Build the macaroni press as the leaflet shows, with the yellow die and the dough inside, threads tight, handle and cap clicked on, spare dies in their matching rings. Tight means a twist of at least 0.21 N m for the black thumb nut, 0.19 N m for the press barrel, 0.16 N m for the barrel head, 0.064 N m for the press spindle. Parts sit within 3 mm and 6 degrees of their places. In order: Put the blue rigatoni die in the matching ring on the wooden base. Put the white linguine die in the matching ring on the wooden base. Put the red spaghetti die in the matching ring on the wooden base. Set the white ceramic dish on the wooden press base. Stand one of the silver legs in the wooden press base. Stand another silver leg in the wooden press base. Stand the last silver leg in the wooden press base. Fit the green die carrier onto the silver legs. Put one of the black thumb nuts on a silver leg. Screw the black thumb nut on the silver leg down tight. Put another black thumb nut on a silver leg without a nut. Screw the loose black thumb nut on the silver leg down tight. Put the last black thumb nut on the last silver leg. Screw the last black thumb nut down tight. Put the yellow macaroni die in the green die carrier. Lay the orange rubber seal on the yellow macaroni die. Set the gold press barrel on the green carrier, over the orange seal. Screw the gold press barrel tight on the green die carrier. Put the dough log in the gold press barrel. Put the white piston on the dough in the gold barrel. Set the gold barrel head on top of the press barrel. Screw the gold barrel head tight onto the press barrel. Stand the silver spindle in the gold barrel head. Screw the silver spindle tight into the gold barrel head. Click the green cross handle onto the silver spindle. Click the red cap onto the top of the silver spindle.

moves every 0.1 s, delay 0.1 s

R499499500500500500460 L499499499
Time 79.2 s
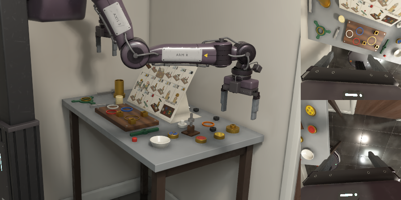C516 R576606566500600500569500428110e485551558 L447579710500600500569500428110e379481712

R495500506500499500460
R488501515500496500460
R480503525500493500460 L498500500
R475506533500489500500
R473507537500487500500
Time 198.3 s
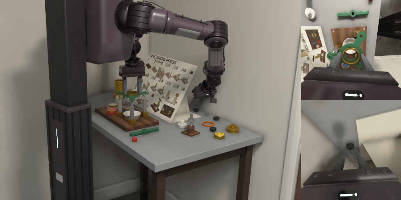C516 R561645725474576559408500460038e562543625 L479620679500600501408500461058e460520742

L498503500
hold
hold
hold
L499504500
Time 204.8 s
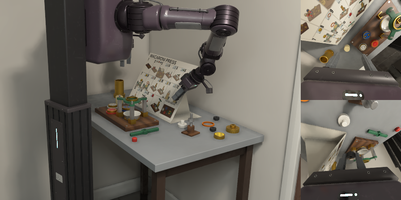C516 R527622673441576528450493414028e562527589 L469598739500600500463500407070e402506759

R456491517503485497500
R456493520503486498500
R460494520503489499500
R467495518503493500500
R476496513502496500500
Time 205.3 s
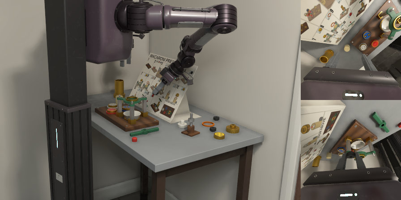C516 R504618683438577517473499404028e565527606 L469599740500600500463500407070e402506759

R485497507
R492498503
hold
hold
hold
hold
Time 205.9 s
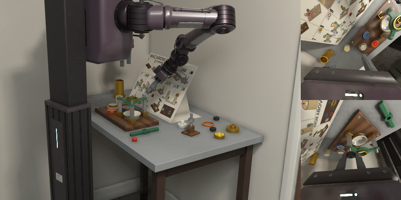C516 R499618686438576516475500403028e565528612 L469599739500600500463500407070e402506759

R500500499
hold
R500500499
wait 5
R494500501
R489501503e500500511
R487503504
R489504503
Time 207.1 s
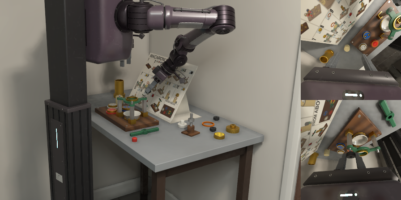C516 R497618687438576516475500403028e565528614 L469598739500600500463500407070e402506759

R492504502
R496502501
R498501500
hold
hold
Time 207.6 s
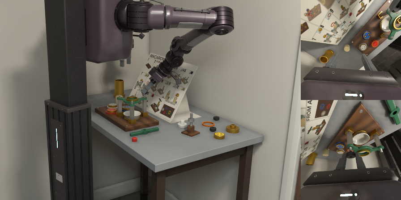C516 R493620689438576516475500403028e565529617 L469599739500600500463500407070e402506759

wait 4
R500502499499500499500
R500505499
R500506499
R500506499
R499506498
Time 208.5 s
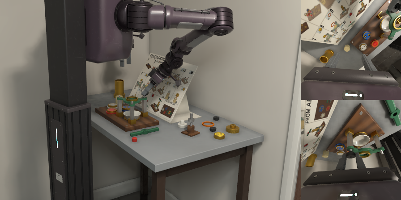C516 R493622689438577516475500403028e565530618 L469599740500600500463500407070e402506759

R499505498
hold
hold
R500502499500500499510
hold
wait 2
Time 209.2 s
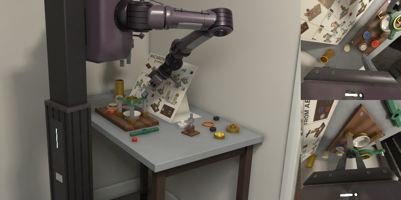C516 R493624689438577516475500403028e564531619 L469598739500600500463500407070e402506759

hold
hold
R499498499501497497500
R499497499503492491500
R500498499505488486500
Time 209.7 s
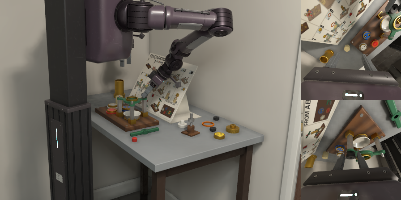C516 R493624688440578515477501403038e564531619 L469599739500600500463500407070e402506759

R500499499506486483500
R500499499505484482500
R500500499503483482500
R500501499503483483500
R501501498502483483500e485482534
